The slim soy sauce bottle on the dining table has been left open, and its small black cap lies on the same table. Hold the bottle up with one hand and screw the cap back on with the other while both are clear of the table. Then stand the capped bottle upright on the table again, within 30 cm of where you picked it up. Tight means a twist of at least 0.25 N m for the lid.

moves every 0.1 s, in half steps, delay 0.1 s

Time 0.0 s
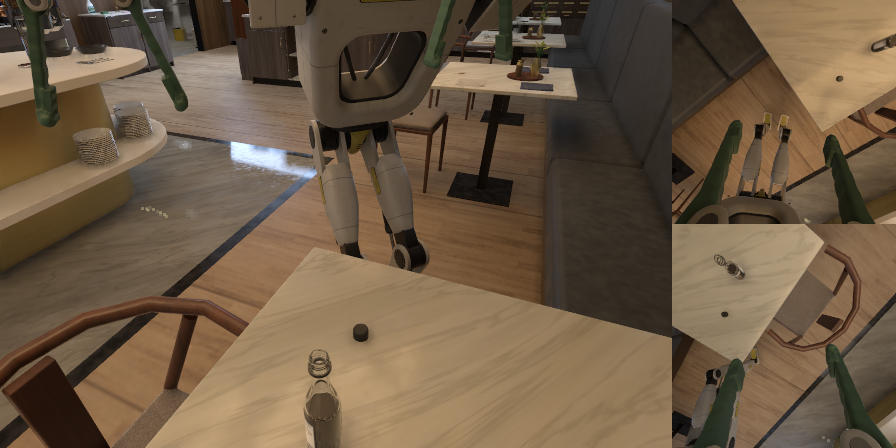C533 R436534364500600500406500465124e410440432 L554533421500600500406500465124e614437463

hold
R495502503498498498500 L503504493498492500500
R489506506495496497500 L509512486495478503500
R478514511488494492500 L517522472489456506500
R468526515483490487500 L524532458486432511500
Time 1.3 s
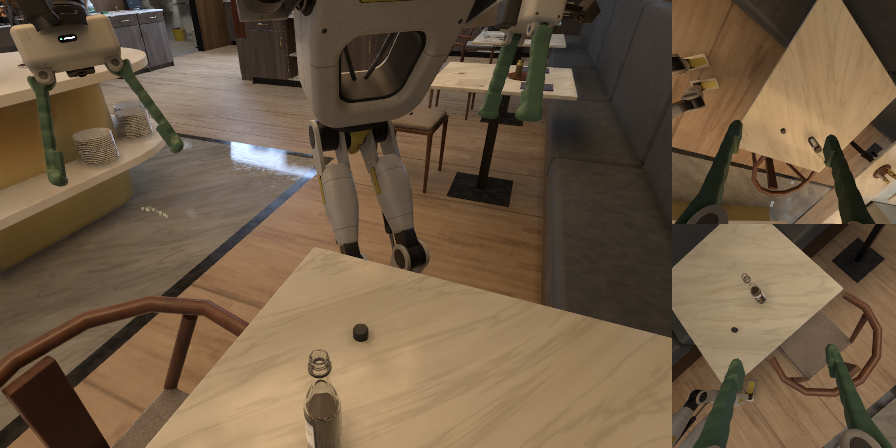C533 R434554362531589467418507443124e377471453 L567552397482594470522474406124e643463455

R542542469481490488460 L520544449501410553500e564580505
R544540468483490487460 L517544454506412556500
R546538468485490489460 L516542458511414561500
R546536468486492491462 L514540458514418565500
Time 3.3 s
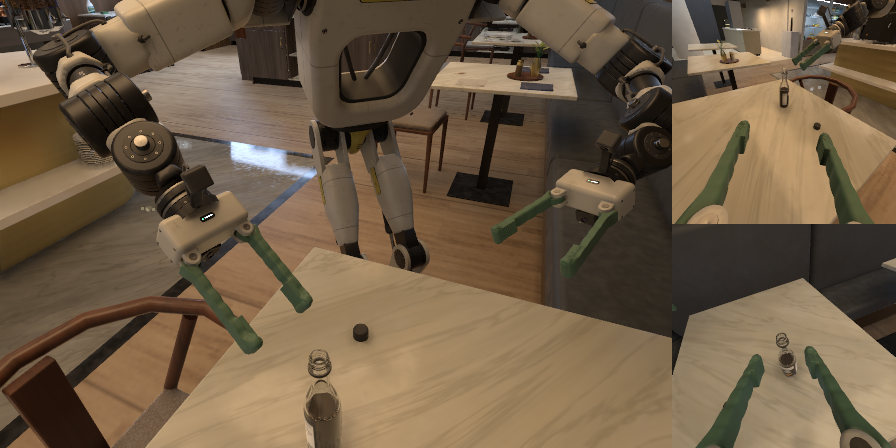C533 R483587329563558448436501423064e389533429 L569590366420536452452508587104e661549473

L498500498508496509500
R502500500 L498502500
L500500500500500500500
hold
hold
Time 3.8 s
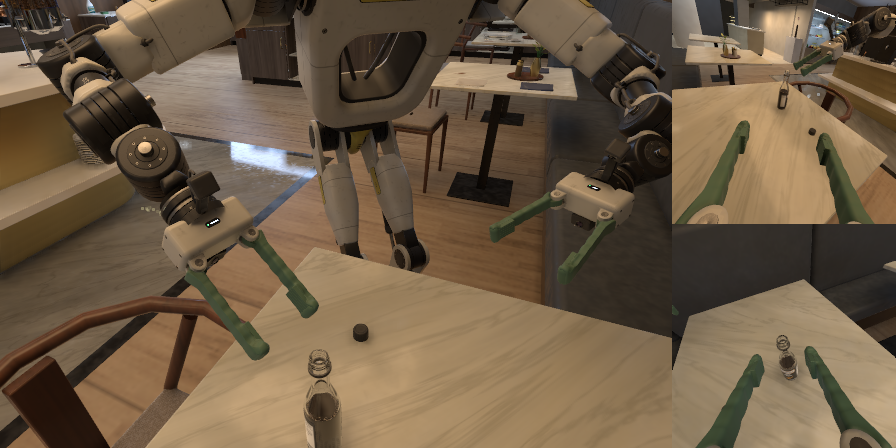C533 R485587328563558448436500423064e391535428 L569590366419534453450500587104e659551473

R509508494
R519518486
R530530475498500498500
R537536470
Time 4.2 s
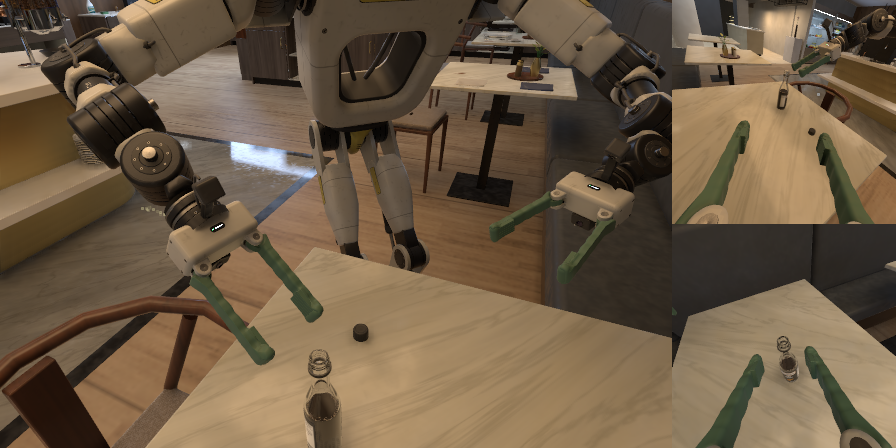C533 R487590326563557448437500423064e394539426 L568590366419534453450500587104e659551473

R539536469
R533530473
R523520481
R514512489
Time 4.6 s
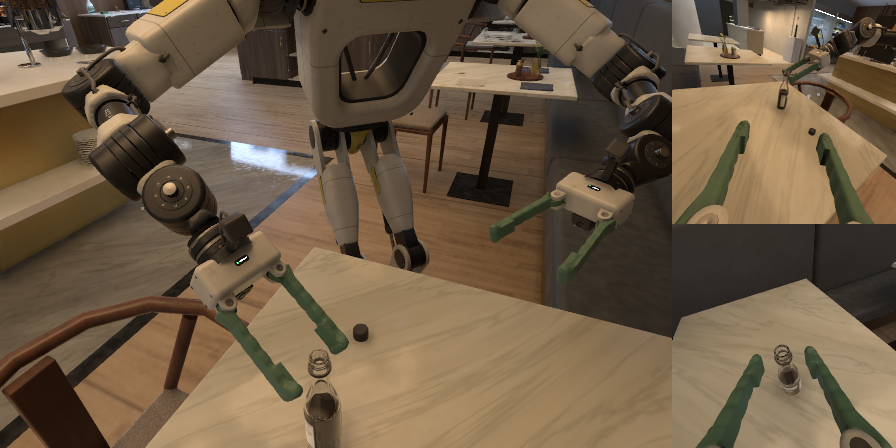C533 R495597320564557448437500423064e402546421 L569590366419534453450500587104e659551473

R505506495
hold
hold
R500498500
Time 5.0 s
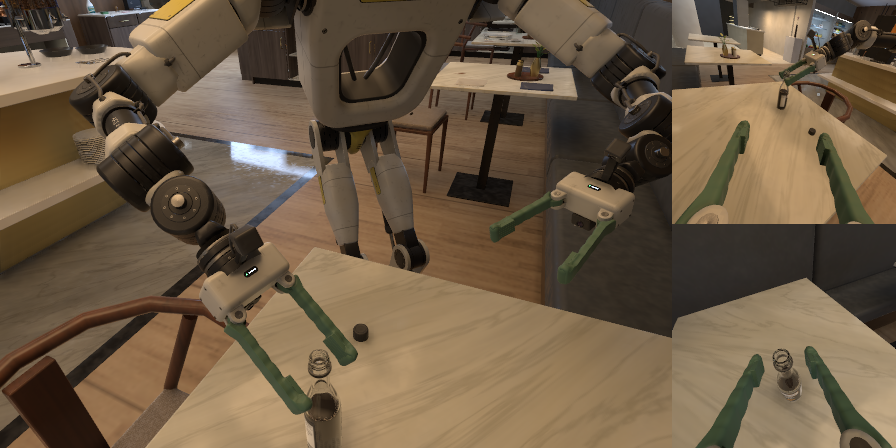C533 R496598319564557448437500423064e403546421 L569590366419534453450500587104e659551473

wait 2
R500500500500500500460
R500500500500500500460
R500500500500500500460
R500500500500500500460
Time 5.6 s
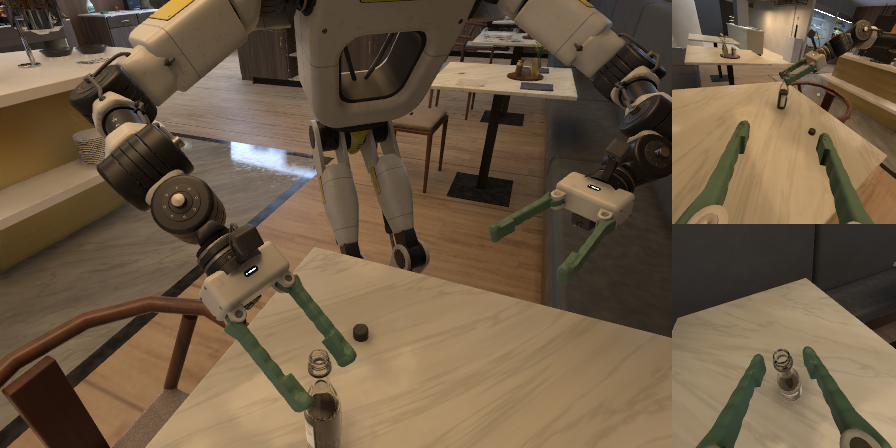C533 R496598319563557448436500423046e403546421 L569590366419534453450500587104e659551473

R500500500500500500460
hold
hold
hold
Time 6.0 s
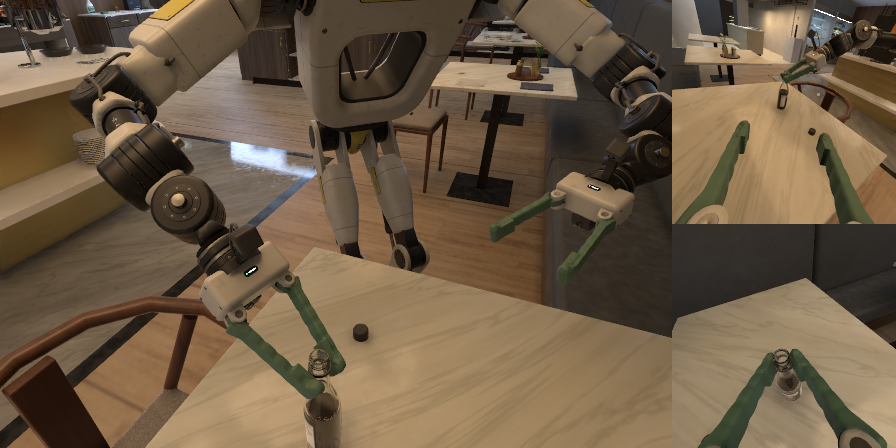C533 R496598319563557448436500423021e403546421 L569590366419534453450500587104e659551473

R500496500
R502486502
R509470506
R523456513
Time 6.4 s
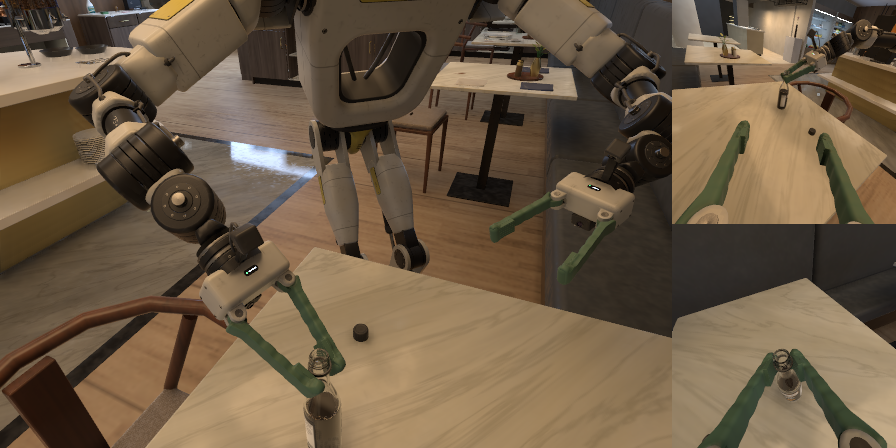C533 R496596319563557448436500423020e403545421 L568590366419534453450500587104e659551473

R540452524e498486492
R556454535
R566462541
R573472544
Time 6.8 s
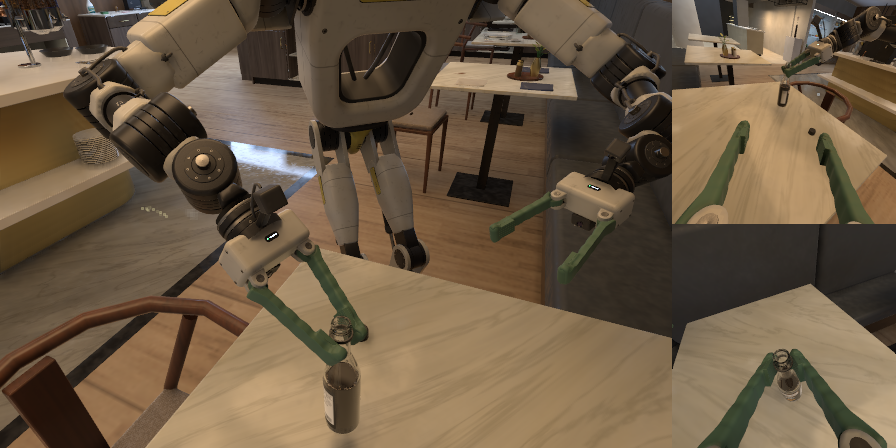C533 R506587325563557447436499423020e404544419 L569590366419534453450500587104e659551473

R575478544
R575482546
R575486547
R575490547
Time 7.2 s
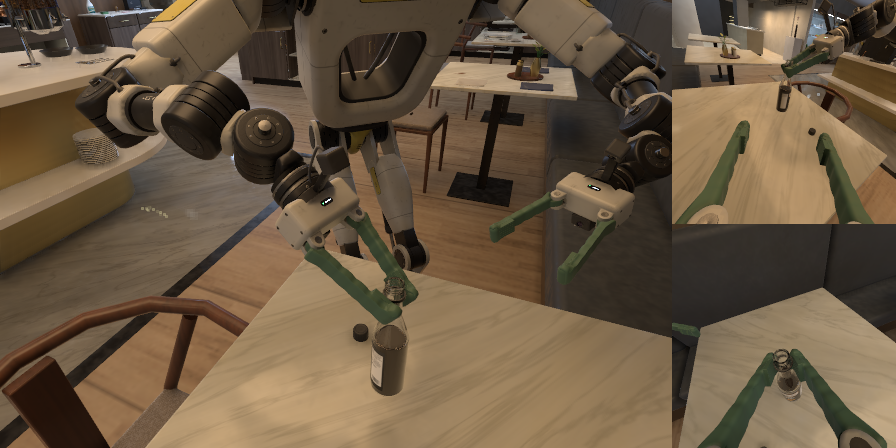C533 R522582334563557447436499423020e411549416 L569590366419534453450500587104e659551473

R575492546e543518481 L496502499
R577492545e547518480 L489506494
R577494545e551520481 L477510487
R575496547 L463516477
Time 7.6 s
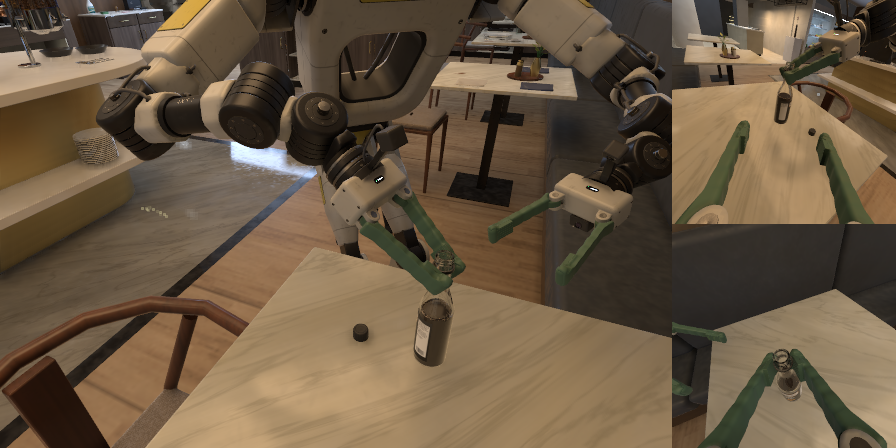C533 R538581344563557447436499423020e421553412 L567591365418534453450500587104e656552471

R571496544 L451520471
R564498540 L449522470
R549498529 L451520473
R533498520 L456518477
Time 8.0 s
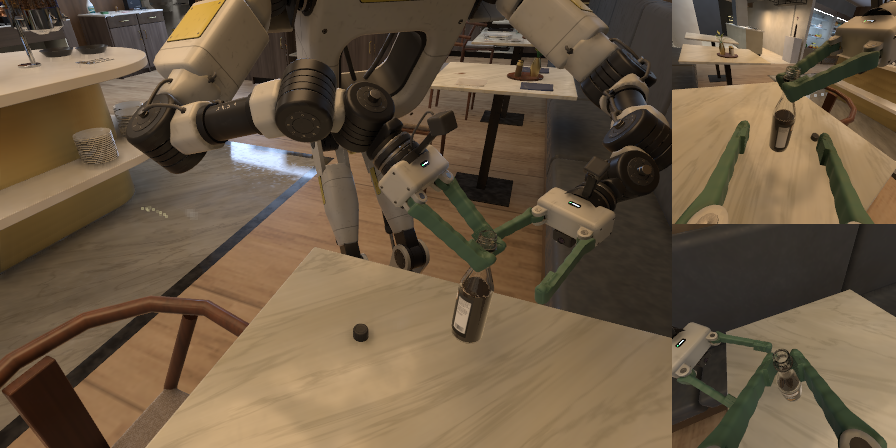C533 R551580352563557447436500423020e430557410 L558595360418534453450500587104e649553466

R517498511 L467514480
R507498505 L479508486
L489504494
L496502499
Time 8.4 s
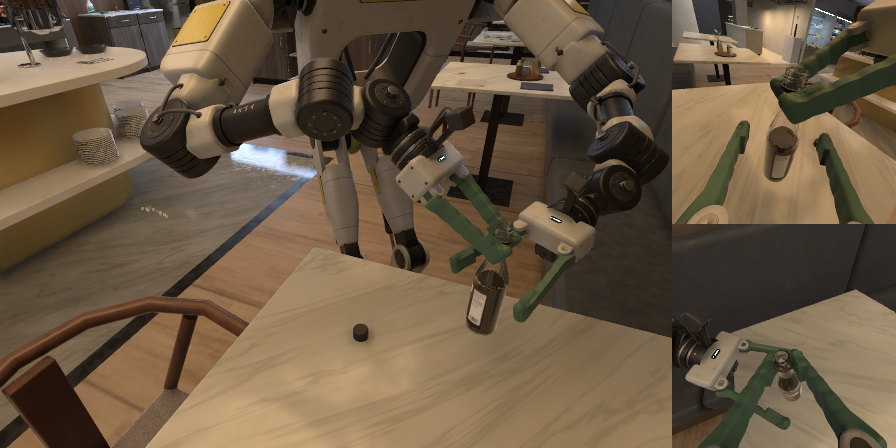C533 R556580355563557448436500423020e434558409 L551598356418534453450500587104e641554461

hold
hold
hold
L500500500500500500460
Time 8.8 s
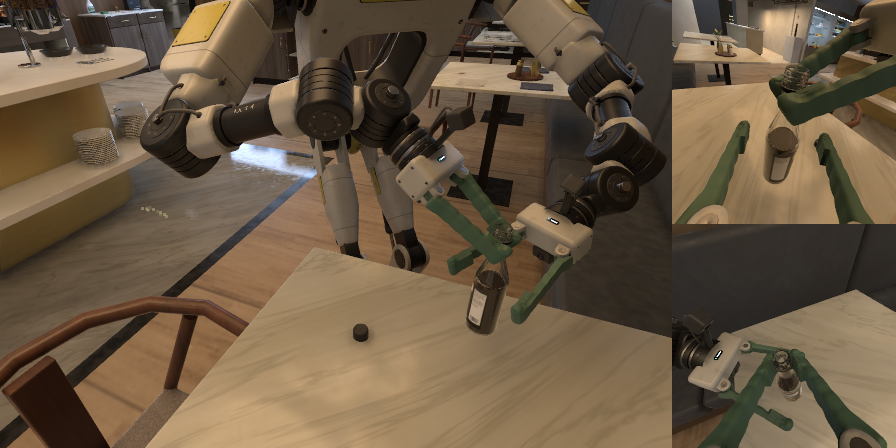C533 R556580355563557448436500423020e434558409 L550598355419534453450500587104e641554461

L500500500500500500460
L500498500500500500460
L500498500500500500460
L500500500500500500460
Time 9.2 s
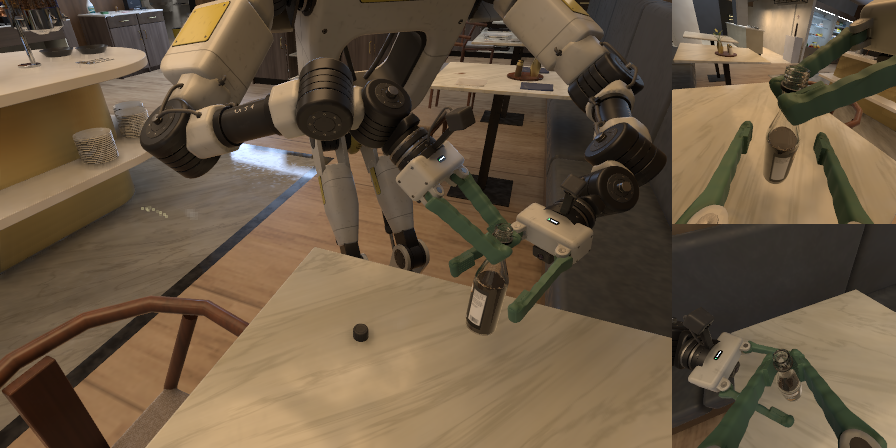C533 R556580355563557448436500423020e434558409 L550598355419534453450500587082e641554461

L500500500500500500460
L500500500500500500460
L500500500500500500460
L498500502500500500490
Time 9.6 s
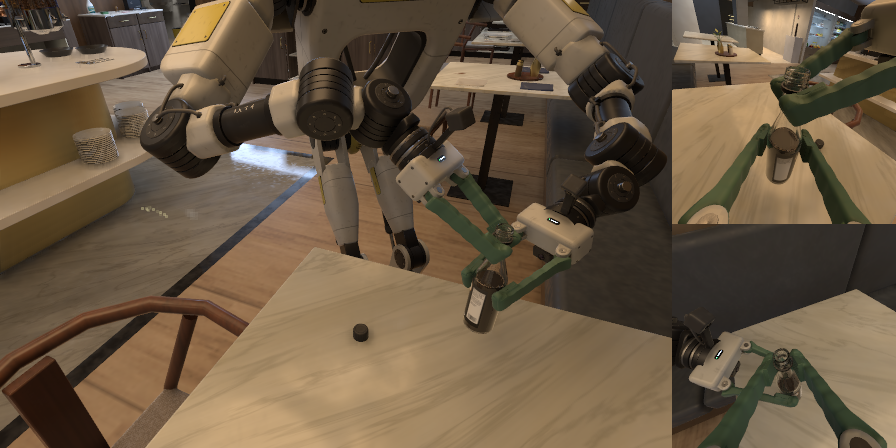C533 R556580355563557448437500423020e434558409 L550598355419534453450500587041e641554461

L498500502500500500490
R500500500500500500537 L500500502500502500490
hold
hold
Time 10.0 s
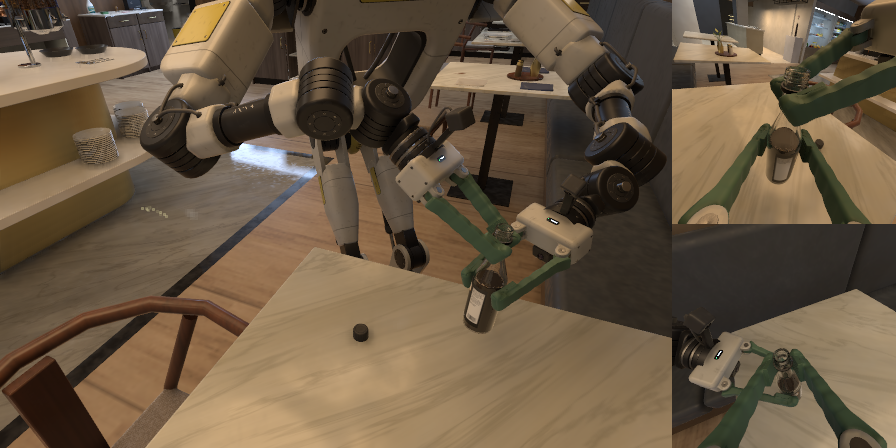C533 R556580355563557448436500423022e434558409 L550598355419534453450500587041e640554461

hold
hold
hold
R495496505500496502500
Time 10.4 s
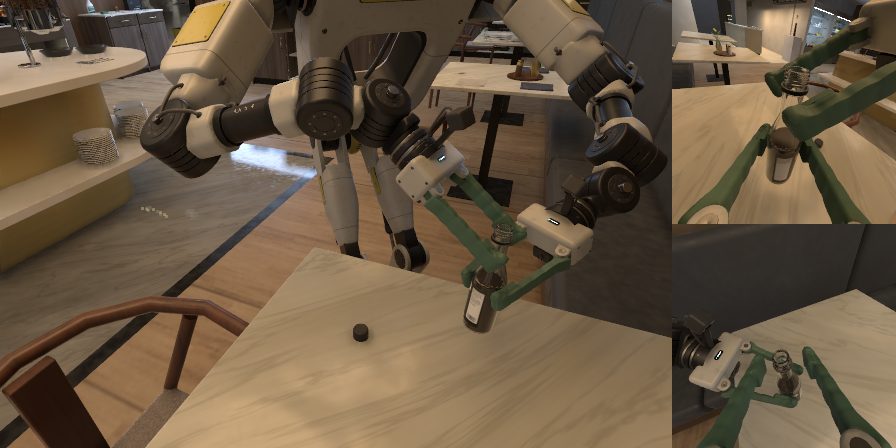C533 R556580355563557448437500423058e434558409 L550598355418534454451500587041e640553461

R488490513503488505500
R476480523509474512500
R460472535513456524500
R445472540517446531500
